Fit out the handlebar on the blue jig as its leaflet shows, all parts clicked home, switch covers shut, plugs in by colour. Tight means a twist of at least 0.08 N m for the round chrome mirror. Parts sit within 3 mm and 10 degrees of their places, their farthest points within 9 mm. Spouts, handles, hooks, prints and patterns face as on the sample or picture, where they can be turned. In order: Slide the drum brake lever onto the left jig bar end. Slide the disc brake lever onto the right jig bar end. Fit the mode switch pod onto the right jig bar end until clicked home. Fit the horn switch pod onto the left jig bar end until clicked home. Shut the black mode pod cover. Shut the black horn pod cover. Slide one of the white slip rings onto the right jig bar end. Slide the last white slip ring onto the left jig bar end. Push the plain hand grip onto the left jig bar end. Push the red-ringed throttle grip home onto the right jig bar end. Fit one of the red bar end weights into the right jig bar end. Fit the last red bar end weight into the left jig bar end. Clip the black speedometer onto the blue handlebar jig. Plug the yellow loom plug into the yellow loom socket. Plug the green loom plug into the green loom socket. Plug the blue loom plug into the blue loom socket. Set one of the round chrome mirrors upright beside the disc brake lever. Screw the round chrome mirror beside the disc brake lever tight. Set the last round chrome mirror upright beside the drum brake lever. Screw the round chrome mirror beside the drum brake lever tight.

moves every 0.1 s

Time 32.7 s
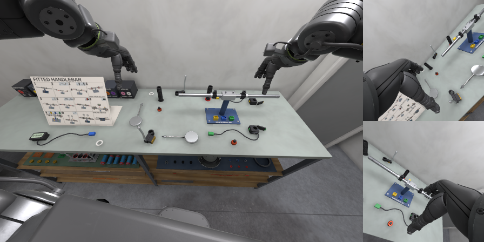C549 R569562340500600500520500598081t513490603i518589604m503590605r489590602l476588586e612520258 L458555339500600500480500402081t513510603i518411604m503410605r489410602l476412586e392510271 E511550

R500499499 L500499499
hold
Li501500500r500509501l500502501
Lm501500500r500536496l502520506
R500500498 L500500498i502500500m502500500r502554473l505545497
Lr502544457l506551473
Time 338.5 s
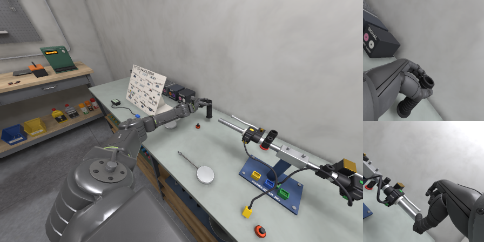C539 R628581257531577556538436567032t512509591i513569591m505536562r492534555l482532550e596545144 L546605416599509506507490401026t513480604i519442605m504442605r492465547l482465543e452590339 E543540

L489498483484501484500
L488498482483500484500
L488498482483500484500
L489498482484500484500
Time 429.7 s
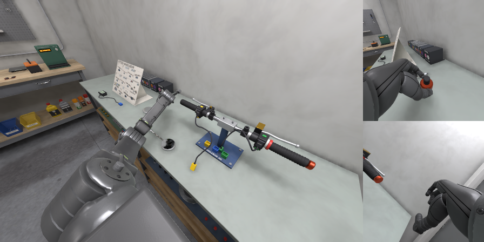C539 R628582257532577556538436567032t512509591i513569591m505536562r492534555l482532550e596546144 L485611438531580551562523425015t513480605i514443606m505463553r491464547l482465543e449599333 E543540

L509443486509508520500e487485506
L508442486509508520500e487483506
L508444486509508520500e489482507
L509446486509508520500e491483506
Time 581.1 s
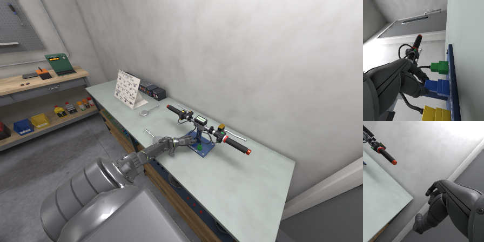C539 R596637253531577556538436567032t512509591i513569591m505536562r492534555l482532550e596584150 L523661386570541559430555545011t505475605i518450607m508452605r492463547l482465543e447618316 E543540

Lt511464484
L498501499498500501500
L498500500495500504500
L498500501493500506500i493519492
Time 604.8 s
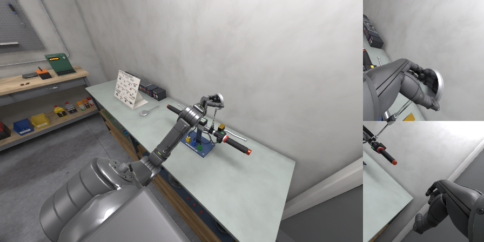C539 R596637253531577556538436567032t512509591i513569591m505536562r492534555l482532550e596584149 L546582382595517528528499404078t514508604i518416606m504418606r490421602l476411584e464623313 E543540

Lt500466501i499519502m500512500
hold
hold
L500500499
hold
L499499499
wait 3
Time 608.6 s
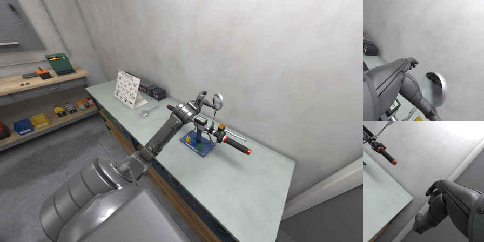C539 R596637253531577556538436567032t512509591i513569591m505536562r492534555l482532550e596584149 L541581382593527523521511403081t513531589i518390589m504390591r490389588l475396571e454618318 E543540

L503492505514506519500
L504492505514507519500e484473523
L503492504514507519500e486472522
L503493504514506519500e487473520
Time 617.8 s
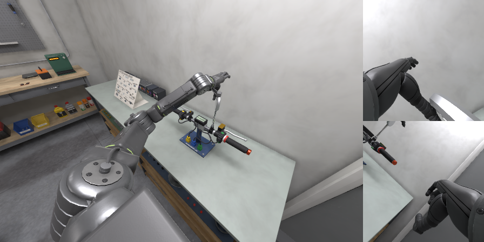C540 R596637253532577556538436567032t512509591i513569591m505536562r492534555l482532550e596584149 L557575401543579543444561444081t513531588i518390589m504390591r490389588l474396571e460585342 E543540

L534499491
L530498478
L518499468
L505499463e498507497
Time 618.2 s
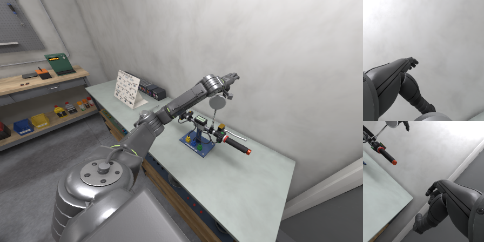C540 R596637253531577556538436567032t512509591i513569591m505536562r492534555l482532550e596584149 L566574394543579544444561444081t511531589i518390589m504390591r490389588l474396571e468586341 E543540

L489500465
L476499471t502501500
L466500484
L462500497
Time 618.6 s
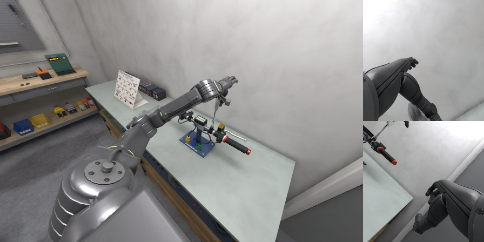C539 R596637253531577556538436567032t512509591i513569591m505536562r492534555l482532550e596584149 L558575386543579544445562444081t514531590i518390589m504390591r490389588l474396571e461588341 E543540

L467500510t499501499
L478500519t497501499
L488500519
L495499513t497500499
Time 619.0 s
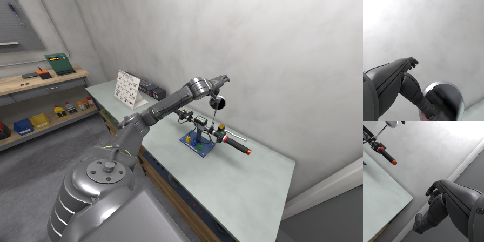C539 R596637253531577556538436567032t512509591i513569591m505536562r492534555l482532550e596584149 L552575391543579544444561444081t514532589i518390589m504390591r490389588l474396571e454587341 E543540

hold
hold
hold
hold
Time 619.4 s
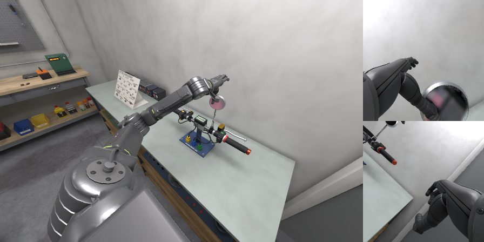C539 R596637253531577556538436567032t512509591i513569591m505536562r492534555l482532550e596584150 L551575392543579544445562444081t515532588i518390589m504390591r490389588l474396571e453586341 E543540

L498500503
L498500504t495499499
L498500506
L499500508t494499500
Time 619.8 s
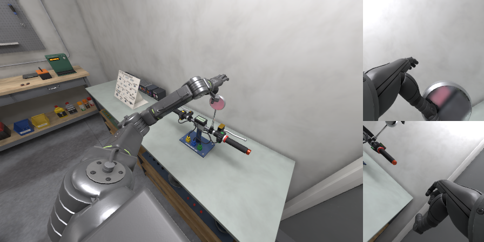C539 R596637253531577556538436567032t512509591i513569591m505536562r492534555l482532550e596584150 L551575393543579544445562444081t514531588i518390589m504390591r490389588l474396571e453586341 E543540

L499501509t496499500
L500501509
L500501509
L499500501500500500500t496499501
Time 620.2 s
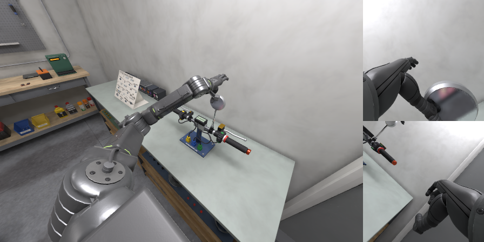C539 R597637254532577556538436567032t512509591i513569591m505536562r492534555l482532550e596584151 L552575395543579544445561444081t515532588i518390589m504390591r490389588l474396571e455586342 E543540

L499501500t495499501
hold
Lt494499501
hold
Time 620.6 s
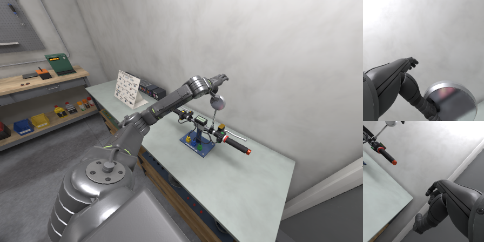C539 R596637253531577556538436567032t512509591i513569591m505536562r492534555l482532550e596584150 L551575394543579544445561443081t513531589i518390589m504390591r490389588l474396571e454586341 E543540

hold
L499501502501501500500
L500502503501502499500
L500502504
hold
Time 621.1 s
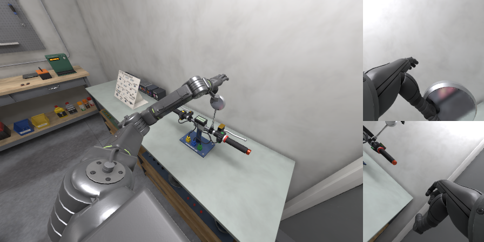C539 R596637254531577556538436567032t512509591i513569591m505536562r492534555l482532550e596584150 L551575394544579544445562444081t512531589i518390589m504390591r490389588l474396571e454586342 E543540

Lt497499500
hold
L500502504
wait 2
L500502504
L501502505
L501502506t495499501
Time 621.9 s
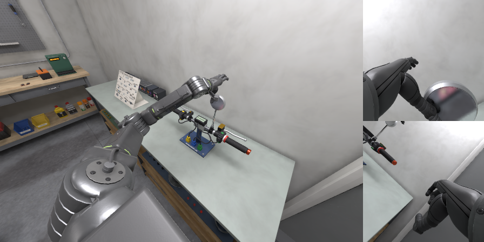C539 R597637254531577556538436567032t512509591i513569591m505536562r492534555l482532550e596584150 L552575395544579544445562444081t513531588i518390589m504390591r490389588l474396571e454586342 E543540

L501502506
hold
hold
L494499495
L486494484t494499500
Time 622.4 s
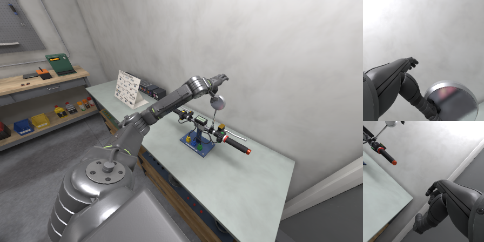C539 R597637254531577556538436567032t512509591i513569591m505536562r492534555l482532550e596584150 L551575394544579544445562444081t513531589i518390589m504390591r490389588l474396571e454586342 E543540

L476482473
L468469464t501500499
L467464463t504501499
L473468469t504501500
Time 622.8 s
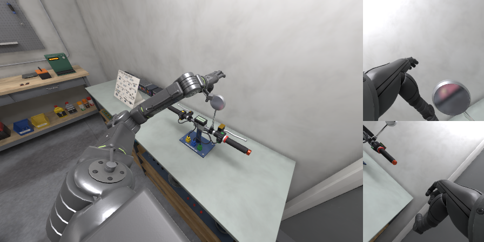C540 R596637253531577556538436567032t512509591i513569591m505536562r492534555l482532550e596584149 L542567384544578544445562445081t510531588i518390589m504390591r490389588l474396571e443582339 E543540

L483479481
L493490491
hold
hold
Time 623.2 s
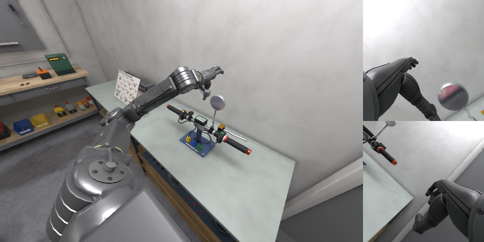C539 R596637253531577556538436567032t512509591i513569591m505536562r492534555l482532550e596584149 L538562380544578544444562445081t513531589i518390589m504390591r490389588l474396571e440579340 E543540

hold
hold
hold
hold
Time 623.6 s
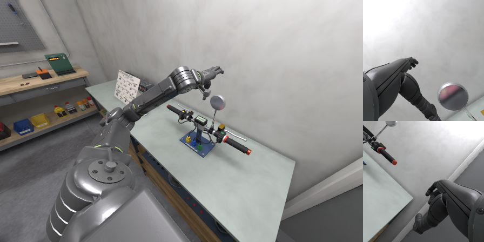C539 R596637253531577556538436567032t512509591i513569591m505536562r492534555l482532550e596584149 L538562380544578544444562445081t513531589i518390589m504390591r490389588l474396571e440579340 E543540

L500500499
hold
hold
L499499498
hold
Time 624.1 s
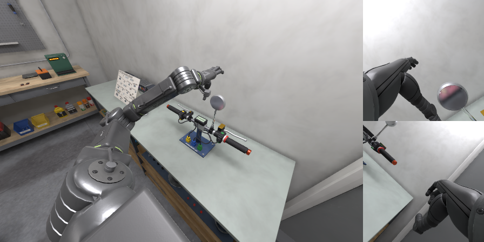C539 R596637253531577556538436567032t512509591i513569591m505536562r492534555l482532550e596584149 L538562380544578544444562445081t513531589i518390589m504390591r490389588l474396571e440579340 E543540

hold
hold
B500502500
B501509500
B502518500
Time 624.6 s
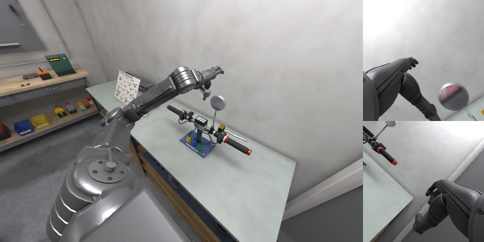C539 R596637254531577556538436567032t512509591i513569591m505536562r492534555l482532550e596584150 L538562380544578544444562445081t513531589i518390589m504390591r490389588l474396571e440580340 E543540

L496500502500500500500 B504528500
B505537500
B506545500
B506551500
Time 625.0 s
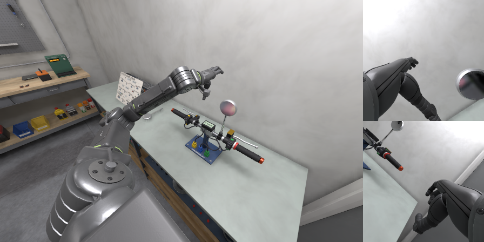C539 R596637254531577556538436567032t512509591i513569591m505536562r492534555l482532550e597584148 L538562380544578544444562445081t513531589i518390589m504390591r490389588l474396571e441579338 E543540

B507557499
B507561499
B508564500
B508565500
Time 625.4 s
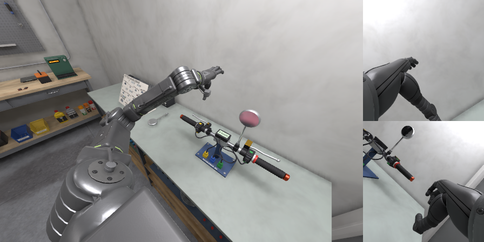C539 R596637253531577556538436567032t512509591i513569591m505536562r492534555l482532550e598584147 L538562380544578544444562445081t513531589i518390589m504390591r490389588l474396571e442579337 E543540

B508565500
B508563500
B508560500
B507555499
